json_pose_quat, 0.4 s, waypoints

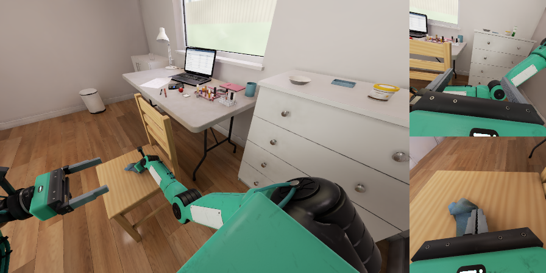R 872 -99 467, 77 28 -58, 34 -94 0, 2. L 496 23 852, -3 -100 -8, -100 3 -2, 110. Camera 121 -54 1178, 60 -50 -62, -64 -77 0
{"right": {"position": [0.872, -0.099, 0.467], "rotation": [0.079, -0.875, -0.154, -0.451], "gripper": 0.002}, "left": {"position": [0.496, 0.023, 0.852], "rotation": [0.484, 0.507, -0.531, 0.476], "gripper": 0.110}}

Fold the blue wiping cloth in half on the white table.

{"right": {"position": [0.852, -0.109, 0.467], "rotation": [0.076, -0.877, -0.148, -0.451], "gripper": 0.000}, "left": {"rotation": [0.484, 0.507, -0.532, 0.476]}}
